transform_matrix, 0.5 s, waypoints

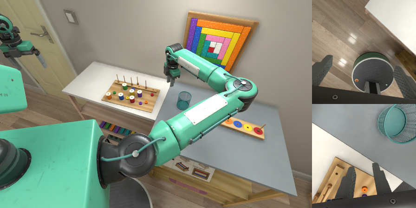R 557 -484 153, 0 0 -100, -97 -26 0, 30. L 637 238 295, 0 0 -100, 0 -100 0, 110. Base. Camera -77 -271 753, 62 -13 -77, -17 -98 2
right matrix: 0.258 -0.966 -0.001 0.557 -0.966 -0.258 0.002 -0.484 -0.003 0.001 -1.000 0.153; gripper: 0.030
left matrix: 1.000 0.001 -0.002 0.637 0.001 -1.000 0.002 0.238 -0.002 -0.002 -1.000 0.295; gripper: 0.110
base: 0.000 0.000 0.000

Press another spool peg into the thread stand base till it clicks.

right matrix: 0.255 -0.967 0.008 0.658 -0.967 -0.255 0.005 -0.351 -0.003 -0.009 -1.000 0.140
left matrix: 1.000 0.000 -0.001 0.637 0.000 -1.000 0.000 0.238 -0.001 0.000 -1.000 0.296
